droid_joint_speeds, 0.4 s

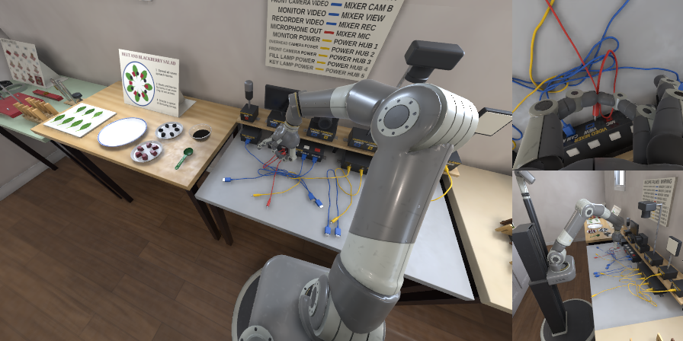R joints 7 35 35 94 -30 65 -50, 594 231 75, -4 16 -99, 47 87 12, 0, tips 0 -12 158, 30 103 172, 0 9 160, -30 103 172. Torso joints 658. Base. Head 16 52. Camera 13 177 701, 59 17 -79, 28 -96 0

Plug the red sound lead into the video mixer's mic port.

[-0.01, 0.33, 0.08, -0.49, -0.30, 0.48, -1.05, 1.00, 0.000, 0.005, -0.004, 0.000, -0.007, 0.003, 0.000, -0.008, -0.007, 0.000, -0.003, 0.002, 0.000, 0.000, 0.000, 0.000, 0.00, 0.00]
